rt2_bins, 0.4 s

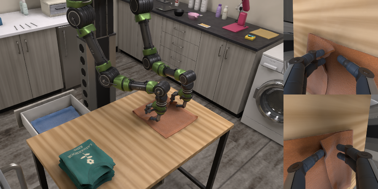R 499 -37 857, -58 0 -82, -82 0 58, 29, tips 0 -24 145, 12 22 146, -12 22 146. L 505 182 857, -57 0 -82, 82 12 -56, 29, tips 0 25 145, 12 -23 146, -12 -19 146. Base. Camera 1386 -947 1851, -61 57 -56, 66 75 5

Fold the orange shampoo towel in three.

0 137 127 128 127 97 129 186 128 132 128 128 125 128 128 125 128 139 129 126 127 91 128 187 128 127 128 128 129 128 128 128 128 128 128 128
